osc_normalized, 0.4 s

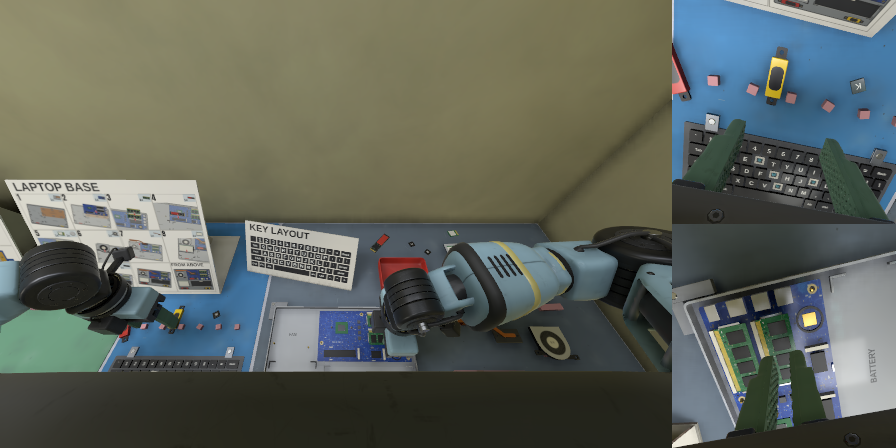R 300 -113 48, 0 0 -100, -100 1 0, 12. L 316 378 93, -1 1 -100, -1 -100 -1, 63. Base. Head 0 50. Camera 171 0 586, 64 0 -77, 0 -100 0

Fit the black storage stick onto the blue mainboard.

[-0.002, 0.002, 0.020, 0.000, 0.000, 0.000, 0.79, 0.000, 0.000, 0.000, 0.000, 0.000, 0.000, -0.15, 0.000, 0.000, 0.000, 0.000, 0.000]
